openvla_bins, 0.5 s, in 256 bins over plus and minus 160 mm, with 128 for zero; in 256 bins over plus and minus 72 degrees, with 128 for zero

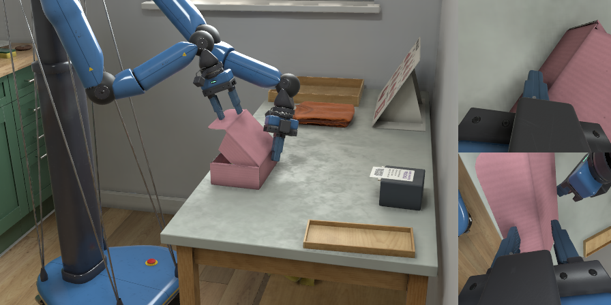R 2 -122 1878, 38 90 24, 88 -26 -40, 51. L 143 15 1900, -17 99 -2, -96 -17 -22, 0. Base. Camera 1530, -3 -93 -37

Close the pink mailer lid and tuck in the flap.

128 142 134 128 129 128 103 115 133 125 128 128 128 0 128 128 128
